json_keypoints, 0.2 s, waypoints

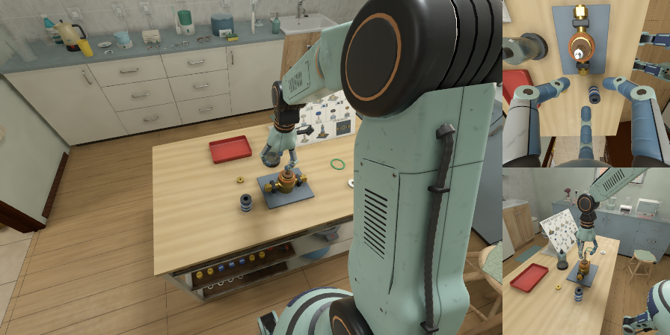R 467 -42 1010, 0 0 -100, -85 52 0, 57, tips 0 -36 147, 31 19 147, -31 18 146. Base. Camera 43 188 1553, 60 -19 -77, -30 -96 0
{"arm": {"points": [467.0, -42.4, 1130.0, 500.1, -62.3, 1010.1, 434.8, -22.1, 1009.9], "thumb": [0.0, -36.5, 146.5], "index": [31.5, 18.6, 146.7], "middle": [-31.3, 17.7, 146.2]}, "base": [0.0, 0.0, 0.000]}

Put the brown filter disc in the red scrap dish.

{"arm": {"points": [475.1, -80.5, 1139.0, 506.4, -104.2, 1019.2, 444.1, -58.6, 1018.8], "thumb": [0.0, -36.6, 146.5], "index": [31.3, 18.6, 146.0], "middle": [-31.4, 17.8, 146.2]}, "base": [0.1, 0.0, 0.000]}
